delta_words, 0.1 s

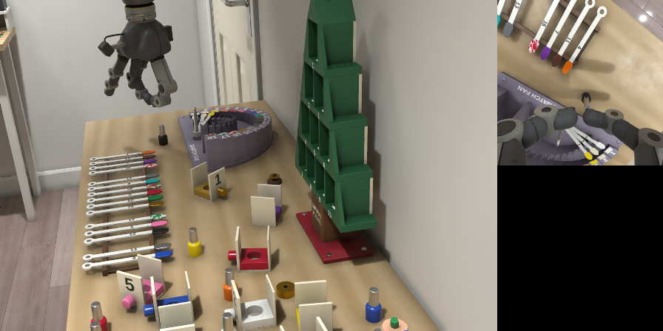R -225 410 1249, 0 100 1, -67 0 75, 5, tips 0 -15 157, 30 124 157, 0 13 160, -30 124 157. Camera 513, -2 41 91, 100 6 0

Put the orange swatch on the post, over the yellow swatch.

R left 49 down 9 near 36 cw 18 open 1t500500500i500500499m500500501r500500500
